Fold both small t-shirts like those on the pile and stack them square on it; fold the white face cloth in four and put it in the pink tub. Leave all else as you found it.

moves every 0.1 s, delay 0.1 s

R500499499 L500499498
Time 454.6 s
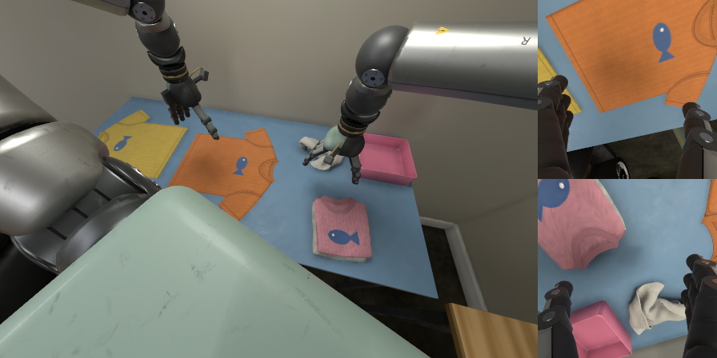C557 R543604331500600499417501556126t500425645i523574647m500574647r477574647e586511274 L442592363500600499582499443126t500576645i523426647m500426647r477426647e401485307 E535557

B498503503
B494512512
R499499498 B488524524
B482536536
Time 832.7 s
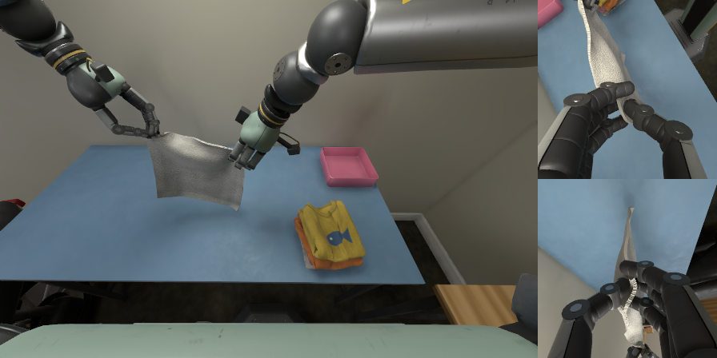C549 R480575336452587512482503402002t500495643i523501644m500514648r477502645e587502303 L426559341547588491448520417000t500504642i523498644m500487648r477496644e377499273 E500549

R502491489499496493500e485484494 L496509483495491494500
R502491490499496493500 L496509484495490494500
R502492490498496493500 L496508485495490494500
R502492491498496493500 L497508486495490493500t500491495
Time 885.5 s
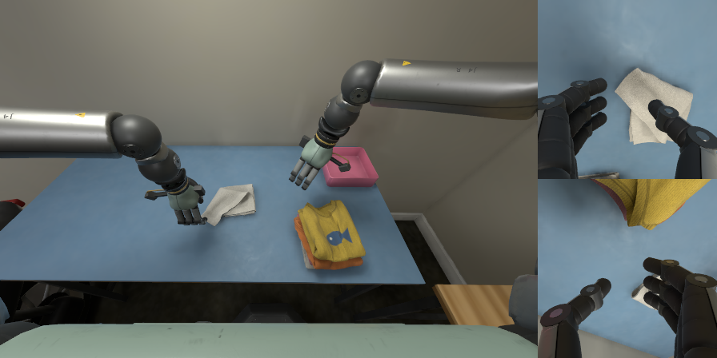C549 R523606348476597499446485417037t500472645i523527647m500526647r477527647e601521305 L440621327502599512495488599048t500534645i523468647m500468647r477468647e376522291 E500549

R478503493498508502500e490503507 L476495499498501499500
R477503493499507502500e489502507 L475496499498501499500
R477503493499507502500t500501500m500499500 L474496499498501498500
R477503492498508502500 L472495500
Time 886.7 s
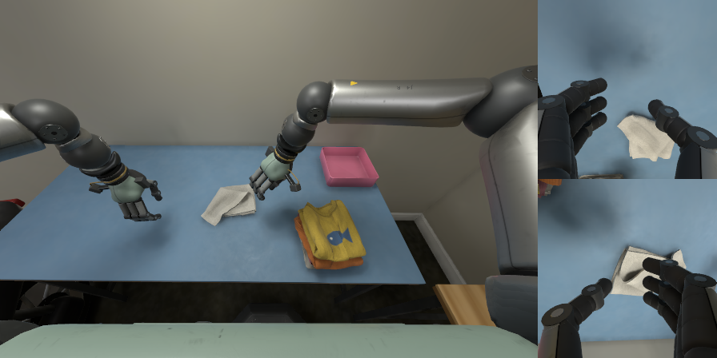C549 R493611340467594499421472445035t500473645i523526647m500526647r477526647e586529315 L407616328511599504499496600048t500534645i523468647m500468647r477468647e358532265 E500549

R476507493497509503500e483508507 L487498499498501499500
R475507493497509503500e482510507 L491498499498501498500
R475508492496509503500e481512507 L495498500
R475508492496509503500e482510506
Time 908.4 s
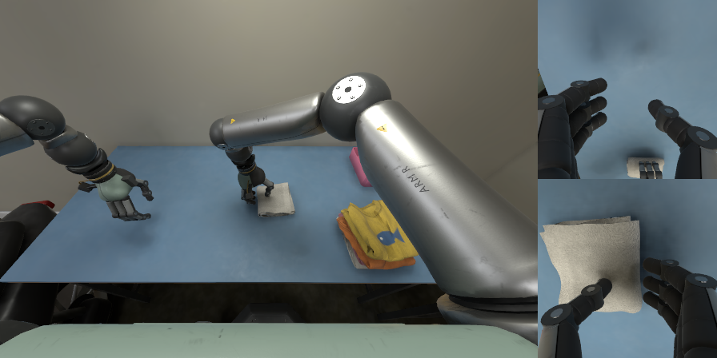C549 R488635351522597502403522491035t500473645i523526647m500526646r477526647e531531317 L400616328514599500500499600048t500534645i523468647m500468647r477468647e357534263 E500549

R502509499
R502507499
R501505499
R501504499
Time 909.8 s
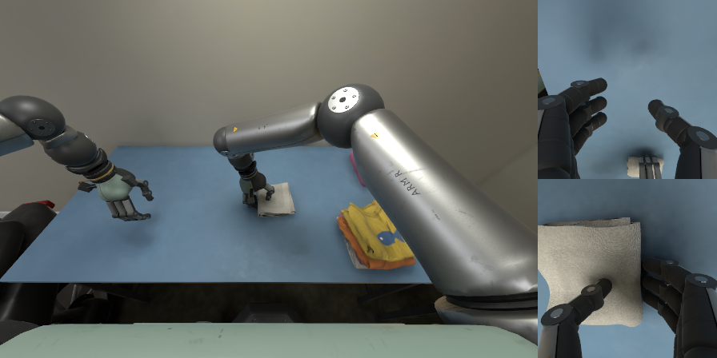C549 R489641351522598502403522491035t500473645i523526647m500526646r477526647e531535318 L400616328514599500500499600048t500534645i523468647m500468647r477468647e357534263 E500549

hold
R502500499
R502501499
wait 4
R502501499t500503500i500497500m500497500r500497500
Ri500498500m500499500
Rt500509498i500495499m500496499r500495499
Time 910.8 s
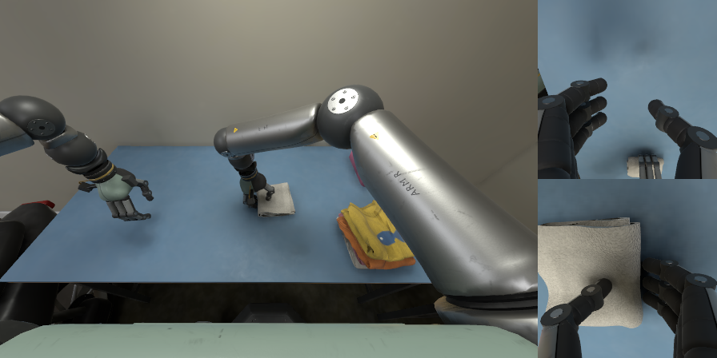C549 R489641351522598502403522491034t500473645i523525647m500525646r477525647e531535318 L400616328514599500500499600048t500534645i523468647m500468647r477468647e358534263 E500549

Rt500514496i500493498m500493498r500492498
Rt500515495i500492498m500492498r500492498
R500501499t500513496m500493499r500493498
Rt500510497i500495499m500495499r500495499
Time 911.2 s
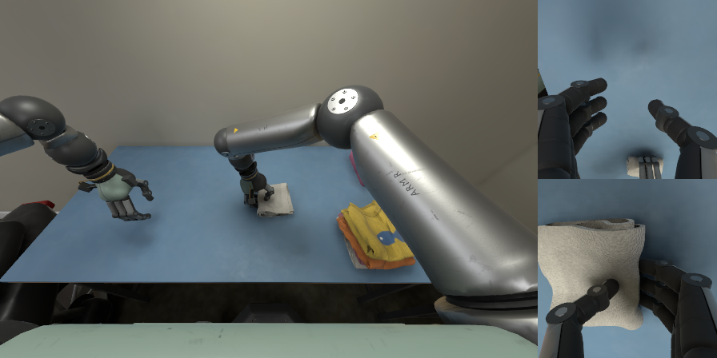C549 R490641351522597502403522491018t500483642i523519645m500519645r477518645e531535318 L400616328514599500500500600048t500534645i523468647m500468647r477468647e357534263 E500549

Ri500495499m500495499r500495499
Rt500508498m500496500
Rt500508498i500496500m500496500
Rm500496500r500497500
Rt500509497i500497500m500495499r500496500
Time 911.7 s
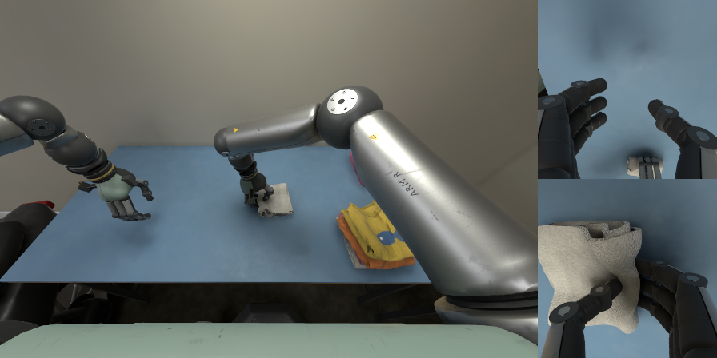C549 R489642351522597502403522491013t500485642i523515645m500516645r477514645e531536318 L400616328514599501500499600048t500534645i523468647m500468647r477468647e357534263 E500549

Ri500496499
Rt500510497m500495499r500495499
Rm500495499
hold
Ri500497500m500494499
Rt500510496r500496499
Rt500511496
Ri500497499r500495499
Rm500494498
R501498499500500500500i500497499
R501496499500500499500
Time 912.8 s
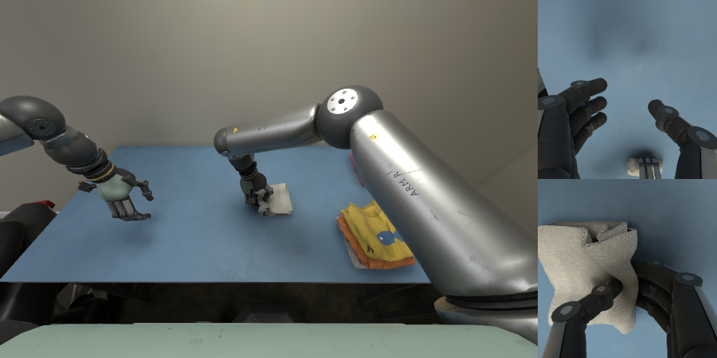C549 R489641352522597502403522491011t500486643i523512645m500515646r477512645e531535318 L400616328514599500500499600048t500534645i523468647m500468647r477468647e357534263 E500549

R502494499t500511496i500497499
R503490498501500499500
R504486498i500497499m500493498r500496498
R504485499500500499500i500496499
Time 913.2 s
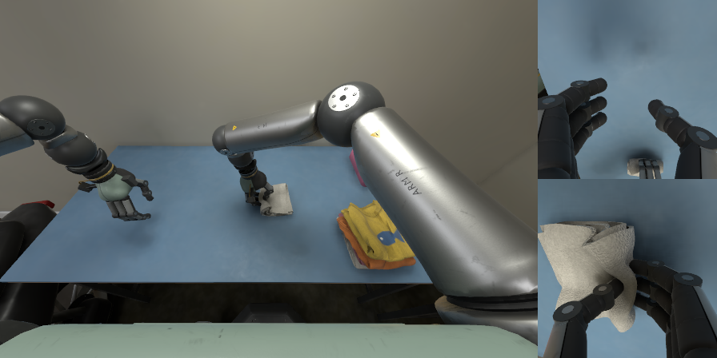C549 R490639351524597502403524491009t500487643i523511645m500515646r477511645e531534317 L400616328514599500500500600048t500534645i523468647m500468647r477468647e358534263 E500549

R504484500500500499500t500511495
R504484499500500499500
R506483499500500498500
R506483499e498487496
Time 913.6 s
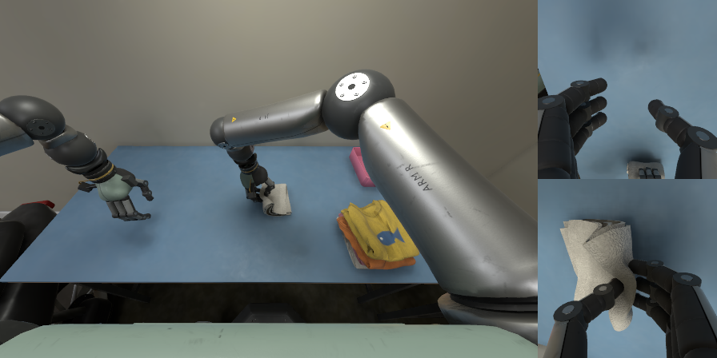C549 R492632351525597502404525491009t500487643i523511645m500515646r477510645e532529317 L400616328514599500500499600048t500534645i523468647m500468647r477468647e357534263 E500549

R506482499500500499500e498482494
R508481500501500499500e498482494
R509482499501500498500
R509481499
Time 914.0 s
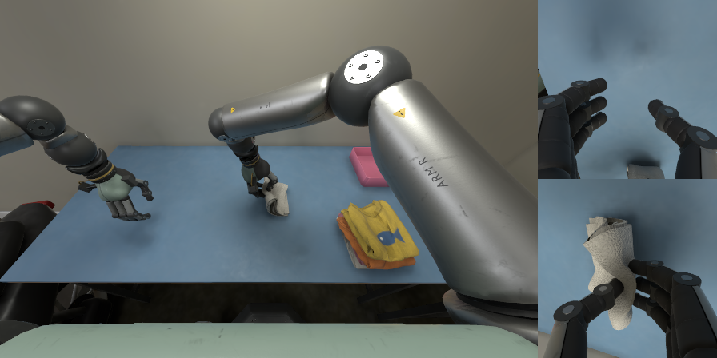C549 R494625352527596503404527491009t500487643i523510645m500515646r477510645e532522315 L400616328514599500500500600048t500534645i523468647m500468647r477468647e357534263 E500549

R510480500500500499500
R511480500500501498500e500483493
R512480500e498480491
R512481500500500498500
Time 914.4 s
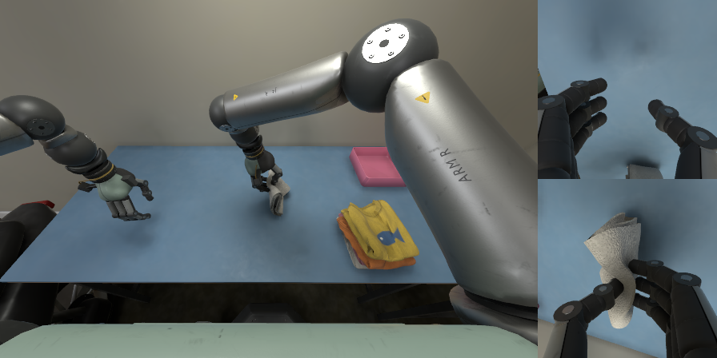C549 R498616352529596503405530492009t500487643i523510645m500515646r477510644e534515313 L400616328514599500500500600048t500534645i523468647m500468647r477468647e357534263 E500549

R514480501
R516479503501500499500
R519478506501501499500e507484493
R522477508e504481490
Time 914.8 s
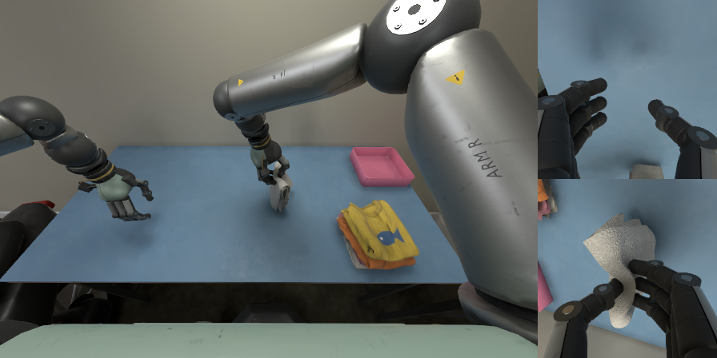C549 R504608353531595504405531492009t500487643i523510645m500515646r477510644e538508311 L400616328514599500500500600048t500534645i523468647m500468647r477468647e358534263 E500549

R524477510501500498500e505484491
R526479511501500498500e508489494
R527482512e509492496
R527486512501501499500
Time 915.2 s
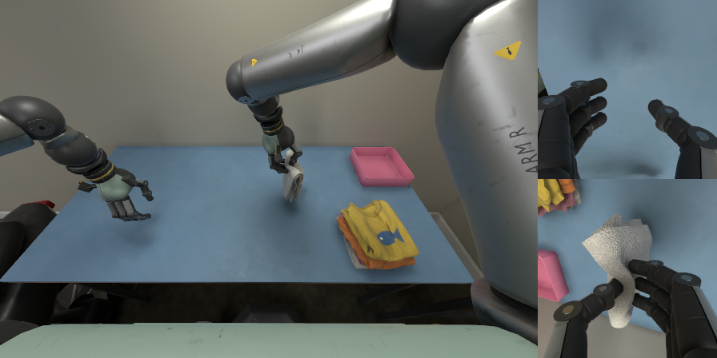C549 R514598358533594505406533493009t500487643i523510645m500515646r477510644e542500307 L400616328514599500500499600048t500534645i523468647m500468647r477468647e357534263 E500549

R526491511
R527494511501501499500
R529496511
R531496512
